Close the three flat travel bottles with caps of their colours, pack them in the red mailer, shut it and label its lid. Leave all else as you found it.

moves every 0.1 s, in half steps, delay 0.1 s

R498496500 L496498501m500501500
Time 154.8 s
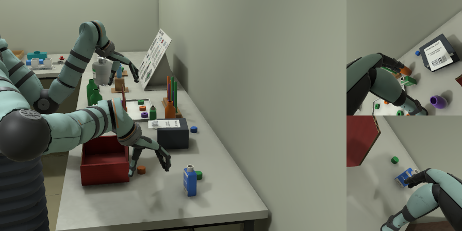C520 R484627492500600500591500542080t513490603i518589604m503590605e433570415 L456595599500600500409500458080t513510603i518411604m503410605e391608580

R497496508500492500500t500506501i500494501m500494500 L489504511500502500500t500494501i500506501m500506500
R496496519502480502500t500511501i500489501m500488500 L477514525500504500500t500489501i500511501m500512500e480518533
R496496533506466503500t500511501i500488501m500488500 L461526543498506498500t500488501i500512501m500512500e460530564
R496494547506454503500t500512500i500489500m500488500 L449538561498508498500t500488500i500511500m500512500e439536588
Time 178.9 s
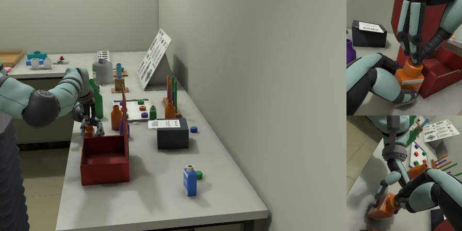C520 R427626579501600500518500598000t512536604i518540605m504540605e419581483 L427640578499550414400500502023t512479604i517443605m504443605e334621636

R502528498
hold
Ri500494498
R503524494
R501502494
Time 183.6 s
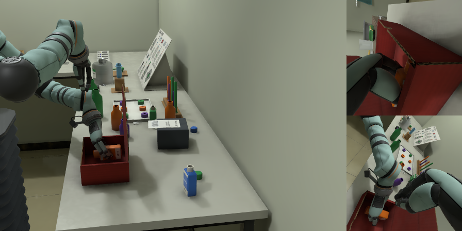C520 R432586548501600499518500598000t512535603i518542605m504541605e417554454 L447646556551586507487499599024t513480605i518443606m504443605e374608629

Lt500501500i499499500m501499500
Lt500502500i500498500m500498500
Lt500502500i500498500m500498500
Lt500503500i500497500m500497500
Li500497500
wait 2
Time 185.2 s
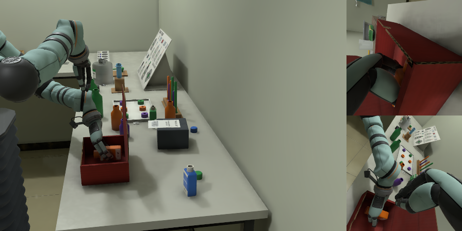C520 R432586548501600499518500598000t512535604i518542605m504541605e417554454 L447646556551586507487499599033t512483605i518438606m503438605e374608629

L498474500
L498450500
L498438500
L496434502500498500500t500502500i500498500m500498500
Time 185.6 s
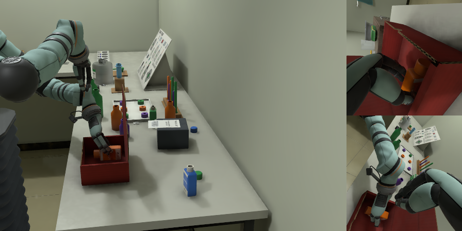C520 R432586548501600499518500598000t512535604i518542605m504541605e417554454 L447637556551586507487499599033t512483605i518438606m503438605e376606631

R498492500t500495501i500505502m499506501 L495428509500494502500t500505500i500496500m500496500
R498486498500502500500t500483501i501517502m499516501 L495424521499490504500
R498478496500506500500t500476501i501522501m500524501 L495414539499480506500e513474523
R498472496500508500500t500479500i499520499m500519499 L491408554497470508500
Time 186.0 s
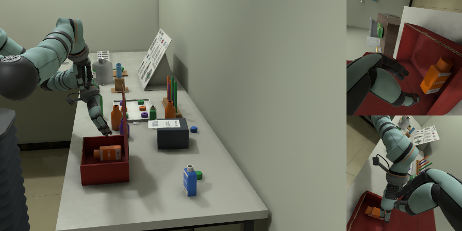C520 R432584547501600499520500598020t512522605i519555607m503555606e417552453 L446620561548587511478499598040t512487605i518434606m503434605e380600635

R499468496500506500500i499514498m500513499 L490406562497468508500
R499466494500506502500t501495500i499507499m500507499 L490406564497466510500
R499466494500508502500 L492404564495466511500
R499468494500508500500 L492404564495466509500
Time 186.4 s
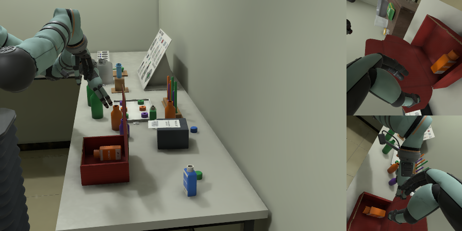C520 R432577546500600500525500597046t512510605i518569606m503568605e417547452 L443600575537591519454500589041t512488605i518434606m503434605e383590644

R499466494500508500500 L490404564495466509500
R497466492500508502500 L490406564495466509500e513426539
R497468492500506502500 L490410562495468509500e509426537
R499472494500506500500 L491418556495470509500e502428534
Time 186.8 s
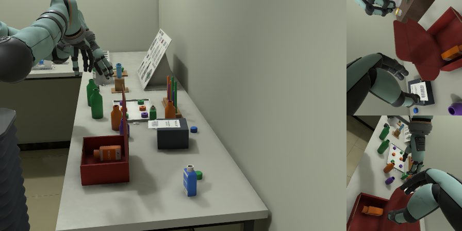C520 R432570544499600500530501595046t513510605i518569606m503569605e416543451 L441580589526594523434500575041t512488605i518434606m503434605e386574653

R499478496500506500500 L493436543495476505500
R498484498 L496456529496486502500
R498492498 L496476513500492502500
hold
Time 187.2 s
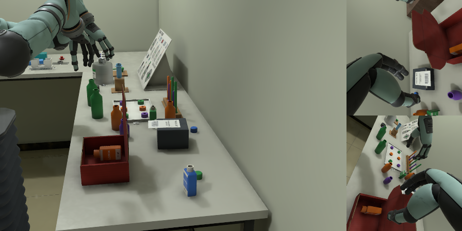C520 R433567544499600500533501594046t513510605i518569606m503569605e416540451 L440570596520595524425500566041t512488605i518434606m503434605e385564657

L500496500500500500500
hold
hold
R496496501 B501500499
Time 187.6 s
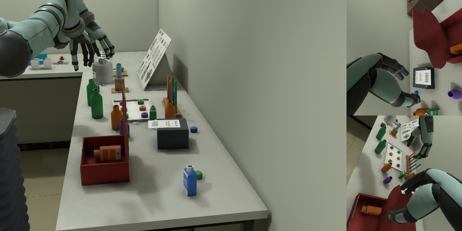C520 R433567543499600500533501594046t513510605i518569606m503569605e416540451 L440570596520595524424500566041t512488605i518434606m503434605e385564657

B506497489
B516491472
B526485456
L511502489 B532481446
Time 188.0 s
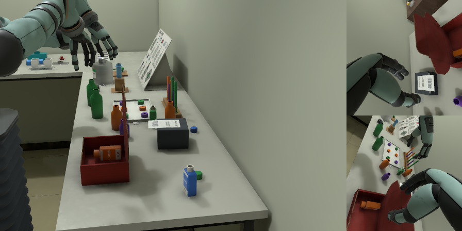C520 R438566534499600499540501592046t513510605i518569606m503569605e415540442 L449570585523595522430500571041t512488605i518434606m503434605e401564649

B533480444
B530482450
B522487462
B511494481
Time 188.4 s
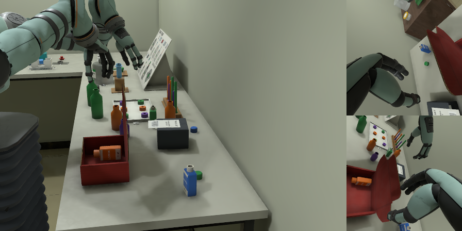C520 R452568508498600501553500585046t513510605i518569606m503569605e412540423 L471571557525595519441499581041t512488605i518434606m503434605e429564631

hold
hold
hold
hold
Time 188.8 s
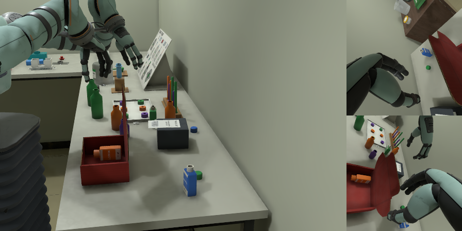C520 R449566510499600500554501584046t513510605i518569606m503569605e412540423 L469570558526595518442500581041t512488605i518434606m503434605e430564631

hold
hold
hold
hold
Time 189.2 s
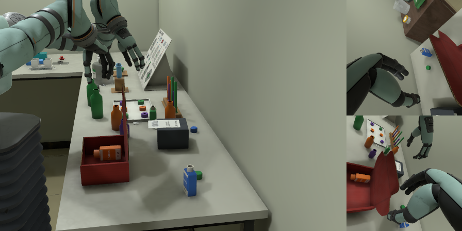C520 R451567508498600500554501584046t513510605i518569606m503569605e412540423 L470570557525595518442499582041t512488605i518434606m503434605e431564630

hold
R516514500500506500500 L512512517498492502500
R540534495500512502500 L532530532497484504500
R560550492502520502500 L551546548495476505500
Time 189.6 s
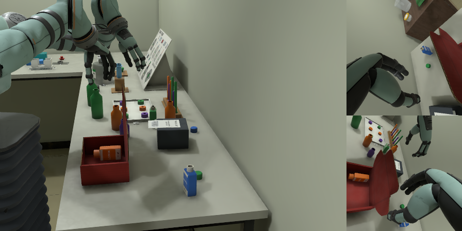C520 R454571508498600500558501582046t513510605i518569606m503569605e413543423 L473573561523596518437500578041t512488605i518434606m503434605e429567632

R573564491502526502500 L560556561495470507500
R578570492502528502500 L563562569493466507500
R580572492502528502500 L565564570493464505500e476546505
R581574490504528499500 L567564570493464505500
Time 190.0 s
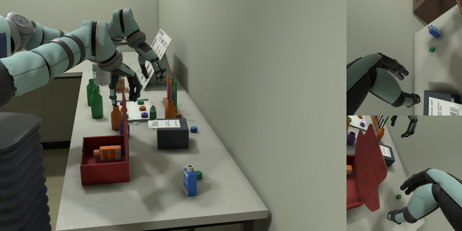C520 R470584507496600503571501570046t513510605i518569606m503569605e416549426 L486586573514597518422500563041t512488605i518434606m503434605e425573635

R583574489504528499500 L567566570492464503500
R583574489502528500500 L567566570492464503500
R583572489502530500500 L567564570490464503500
R581572490504530499500 L567564570490466501500
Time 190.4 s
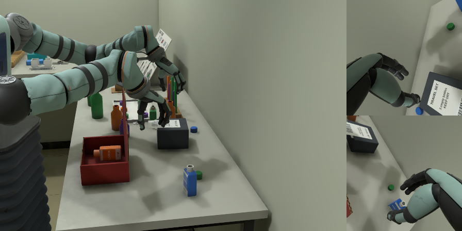C520 R489601505495600506585501553046t513510605i518569606m503569605e420559434 L501601589505599514408499539041t512488605i518434606m503434605e422580635

R581574490504528498500 L567566570490464499500
R581572490502528498500 L565566570492464499500
R575568490502526498500 L561566571492464499500
R552552493502520498500 L545570567490466499500
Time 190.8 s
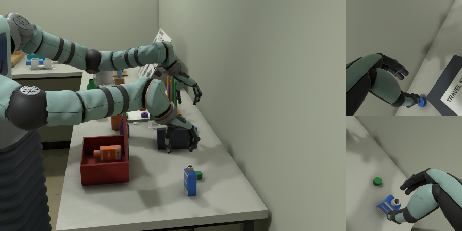C520 R509620502495599510595501532046t513510605i518569606m503569605e426570451 L517619607500600506400499510041t512488605i518434606m503434605e424583628

R528532494502512498500 L526572559492468497500
R510516497 L512556545494474497500
R500506500 L504538530496482499500
L500516514
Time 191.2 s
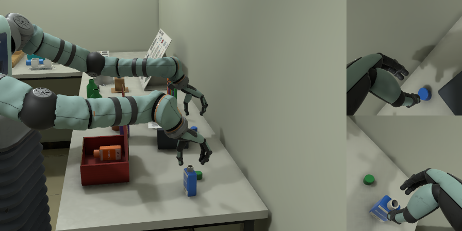C520 R513626502497599511596500527046t513510605i518569606m503569605e427572457 L522632618499600500400499490041t512488605i518434606m503434605e425585625

hold
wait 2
L496496499
R496496497
hold
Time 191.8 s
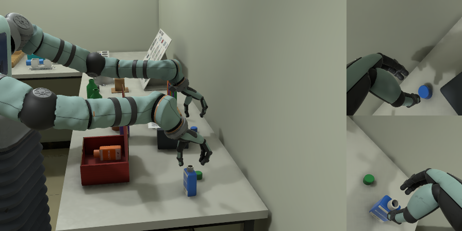C520 R513626502497599511596500527046t513510605i518569606m503569605e427572457 L522633618500600500401500490041t512488605i518434606m503434605e425585625

hold
hold
R496512499 L498512498
R496528501500502500500 L498528498500498498500
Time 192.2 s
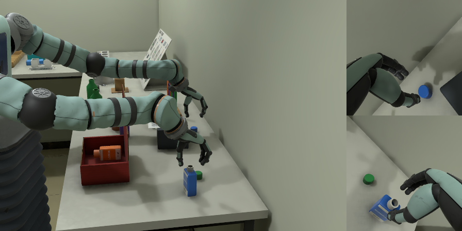C520 R513627502497599511596500527046t513510605i518569606m503569605e427573457 L522635618499600500401499490041t512488605i518434606m503434605e425585624

R496532501 L498530498
R496530501 L496528499
R496530501 L496528499
R494530501 L496528499
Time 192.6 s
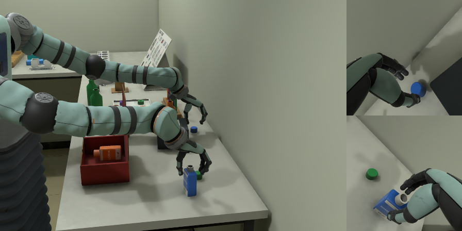C520 R513634502497599511596500526046t513510605i518569606m503569605e427575459 L522641618500600499401500489041t512488605i518434606m503434605e425587623

R494526499 L496526499
R496520501 L496520497
R496508501 L496508499
hold
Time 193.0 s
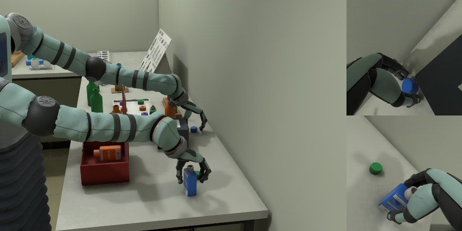C520 R513640502497599511596500526046t513510605i518569606m503569605e426578463 L522647618500600499401500489041t512488605i518434606m503434605e426588619

R496496499
R496496499t500505500i500497500m500497500 Lt500495500i500504500m500503500
Rt500507500i500495500m500495500 Lt500493500i500506500m500505500
Rm500495500 L498496498i500506500m500505500
Rt500505500i500494500m500495500 Lt500494500i500507500m500505500
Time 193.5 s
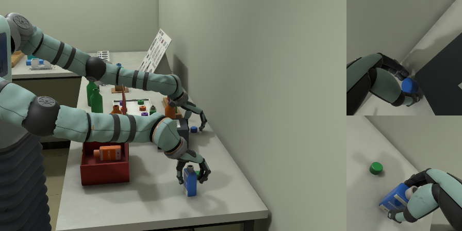C520 R513640502497599511596500526041t513513605i518566606m503567605e426578463 L522647618500600500401500489035t512484605i518437606m503436605e426588619

Rt500504500i500493500m500495500 Lt500495500i500507500m500505500
Rt500505500i500494500m500495500 Lt500495500i500507500m500505500
Rt500505500i500493500m500495500 Lt500499500i500503500m500505500
Rt500505500i500493500m500495500 Li500502499m500505500
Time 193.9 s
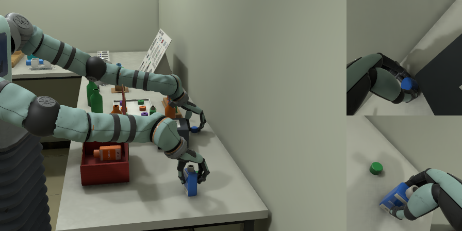C520 R513640502497599511596500526027t513519605i518558606m503560605e426578463 L522647618500600500401500489023t512479605i518444606m503443605e426588619

Rt500500499i500498499m500495500 Lm500505500
Rt500504499i500496499m500499500 Lt501496499i500504499m500501500
Rt500509498i500494498m500500499 Lt501491498i500507499m500500499
Rt501514497i499492498m500499499 Lt501487497i500509498m500501499
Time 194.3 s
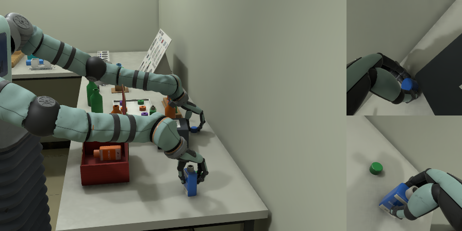C520 R513640502497599511596500526025t513519605i518556606m503557606e426578463 L522648618500600500401500489022t513480605i518445606m503446606e426588619

Rt501514497i499492498m500497499 Lt501486496i500510497m500503498
Ri499491498 Lt501489498i499508498
Lt501491498i499507498
Lm501503499
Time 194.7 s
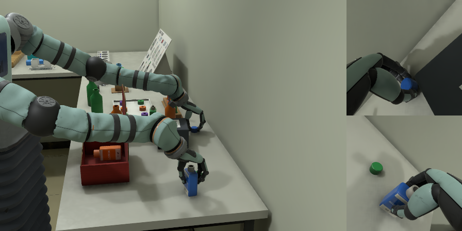C520 R513640502497599511596500526023t512521605i518556606m503557605e426578463 L522648618500600500401500489020t512479605i518446606m503445605e426588619

Lm501502500
hold
hold
R496496499
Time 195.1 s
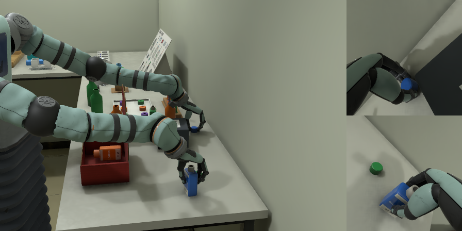C520 R513640502497599511596500526023t512520605i518556606m503557605e426578463 L522648618500600500401500489021t512479605i518446606m504445605e426588619

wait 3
L496494497
hold
L494494497
hold
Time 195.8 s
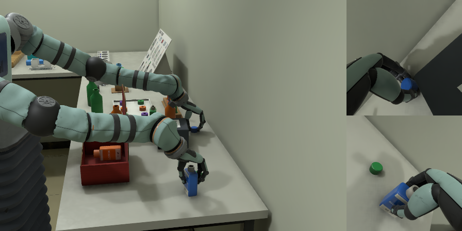C520 R513640502497599511596500526023t512520605i518556606m503557605e426578463 L522647618500600500401500489021t512479605i518446606m504445605e426588620

hold
hold
R496472499 L496470499
R494446499 L494442497
